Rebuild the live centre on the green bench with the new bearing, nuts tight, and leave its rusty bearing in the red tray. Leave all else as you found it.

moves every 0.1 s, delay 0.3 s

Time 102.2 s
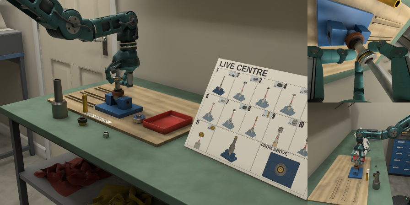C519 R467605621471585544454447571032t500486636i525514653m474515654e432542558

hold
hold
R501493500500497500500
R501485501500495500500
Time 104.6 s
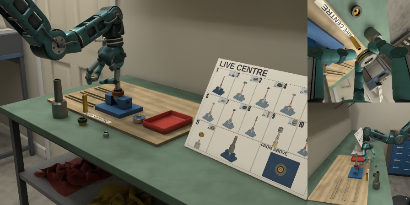C519 R446606602449584518421446529032t500486636i525514653m474515654e418560544

R488530488500514500500
R493518493500511500500
R498508498500506500500
hold
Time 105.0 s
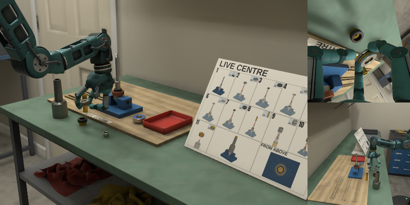C519 R438624594455585529429447546032t500486636i525514653m474515654e409567533

hold
hold
R500503499
R500507499
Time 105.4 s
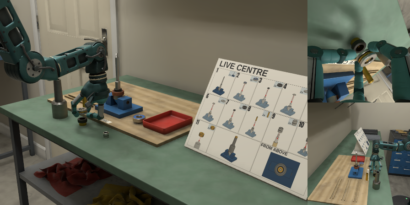C519 R437627593458585532432447551032t500486636i525514653m474515654e408568532

R500510499
R500510500
R500508500
R500506500
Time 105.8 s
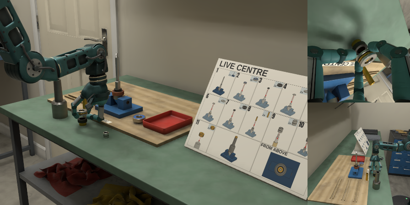C519 R437630593457585532432447551032t500486636i525514653m474515654e408568532

R500503500
hold
hold
Ri506503500m494504500
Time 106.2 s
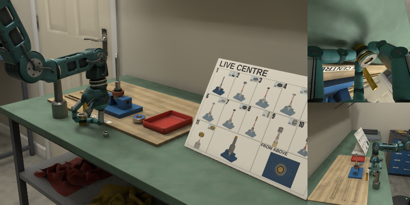C519 R437633593457585532432447551032t500486636i525514653m474515654e408568532

Ri505503499
hold
Ri506504500m494504500
Ri508504500m494503499
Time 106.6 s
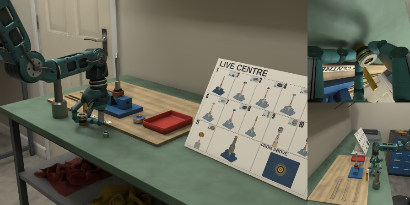C519 R437633593457585532432447551037t500486636i528516652m471517654e408568532

Ri507504501
hold
hold
hold
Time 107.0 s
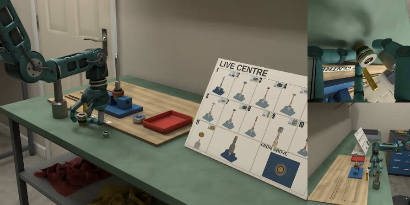C519 R437633593457585532432447551047t500486636i535520652m464521653e408568532

R501493499
R502486498
R504482499500501500500
R507481500500502500500
R519479503500505500500
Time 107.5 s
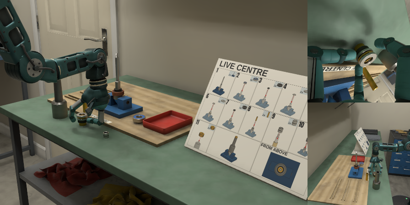C519 R437631592458585532432447551049t500486636i537521653m463521653e408568532

R531479507500508500500
R543478513500512501500
R550479518500514501500
R551485524500515500500
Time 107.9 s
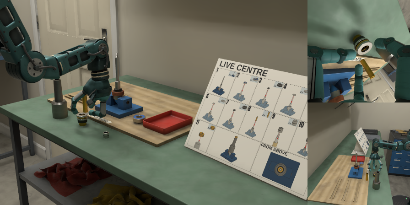C519 R443623593460585534435447554049t500486636i537521653m463521653e412566534

R545493531499516499500
R530500537499516499500
R516503540500514499500
R503504532500510499500
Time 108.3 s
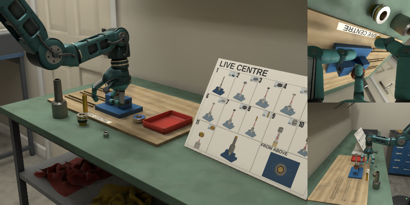C519 R463616602466584542448446566050t500486636i537521653m463521653e427555545

R496502521500507499500
R495501509
hold
hold
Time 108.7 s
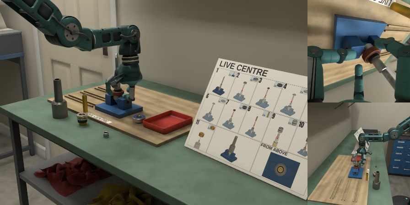C519 R469617616475585546460447575050t500486636i537521653m463521653e432545555

hold
R498501504
R496502507
R495502509
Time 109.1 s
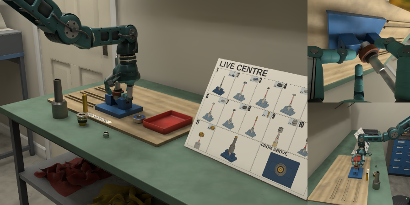C519 R468617617476585547461447575050t500486636i537521653m463521653e432545556

R496502508
R497500505
hold
R500500500
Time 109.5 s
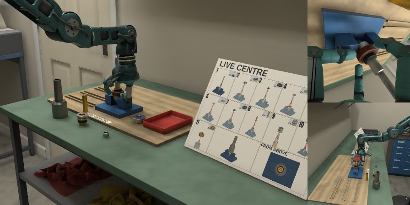C519 R466618620476585547461447575050t500486636i537521653m463521653e432543558

hold
hold
Ri493496500m508496500
Rm507496500
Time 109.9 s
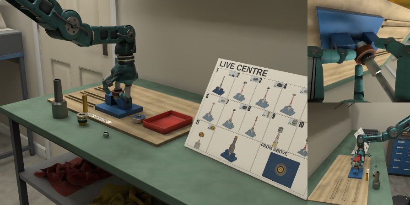C519 R466618621476585547461447575050t500486636i537521653m463521653e432543559

Ri493496500m507496500
Ri494497500m505497500
Ri495497500
Ri493496499m505497499
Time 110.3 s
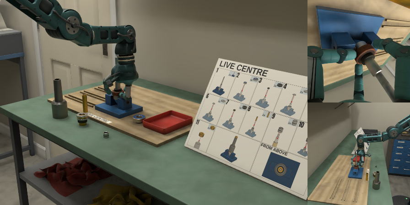C519 R466618621476585547461447575041t500486636i531518653m469518653e432543559

Ri491495498m507496498
Ri490494497m509495497
Rm510494497
hold
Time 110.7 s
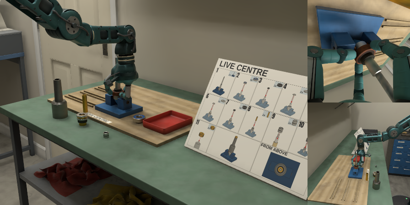C519 R466617621476585547461447575038t500486636i529517653m471517653e432543559

hold
R500495500
R500488500
R500482500
R500479500
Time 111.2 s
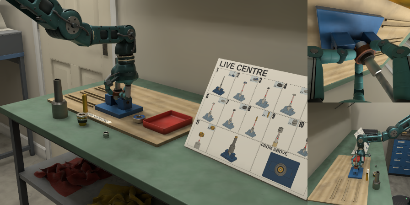C519 R466617621476585547461447575037t500486636i529516653m471517653e432543558

R500478499
R500477499
R500479500500498501500
R501478500500496501500
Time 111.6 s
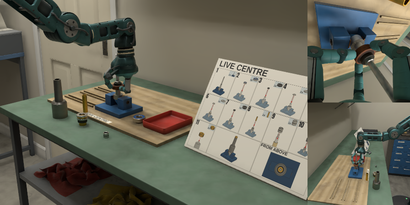C519 R466609621476585547461447575037t500486636i529517653m471517653e430545557

R502472501500491500500
R503465501500485500500
R503458503500480500500
R504454503500478500500
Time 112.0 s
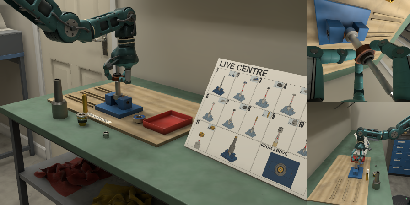C519 R466599621473585545457447573037t500486636i529517653m471517653e431544558

R503456503500479500500
R503461502500482500500
R502471501500488501500
R503482499500496500500
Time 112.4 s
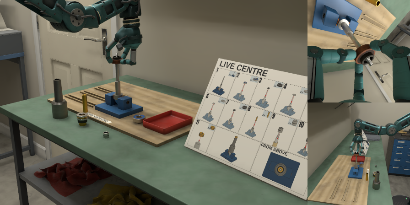C519 R468582622461585535437447557037t500486636i529517653m471517653e436535563

R511491493500506500500
R521496488500515500500
R533501481500523501500
R541505476500528500500
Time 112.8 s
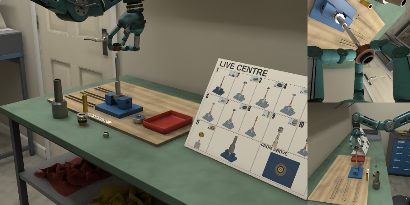C519 R471573621460585534435448555037t500486636i529517653m471517653e439530564

R546509473500531500500
R545511473500532500500
R541515473501535500500
R536519474500538500500
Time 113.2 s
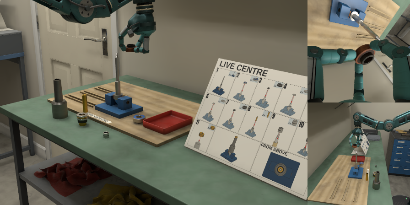C519 R486575613473585545457447574037t500486636i529517653m471517653e445531557

R528524475500540500500
R521525478500541500500
R515527479500541500500
R513526481500541499500
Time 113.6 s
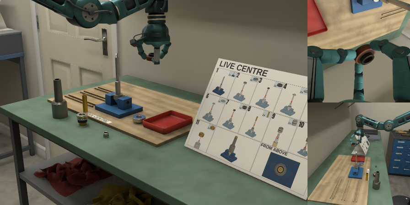C519 R502583602500585553501447585037t500486636i529517653m471517653e448534550

R512526483500541499500
R511526484500541500500
R510524487500539500500
R508522489500536500500
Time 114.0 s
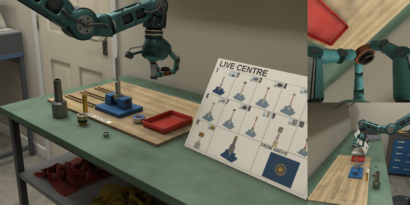C519 R509594594530585544547447570037t500486636i529517653m471517653e445542545

R506516494500527500500
R503510498500518500500
R501504500500509500500
hold
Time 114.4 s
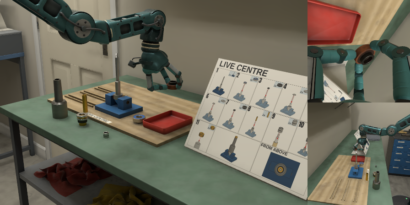C519 R513603589547585524575447539037t500486636i529517653m471517653e444542545

hold
hold
R500504499e500505499
R500512500e500513500
R499520500e500521500
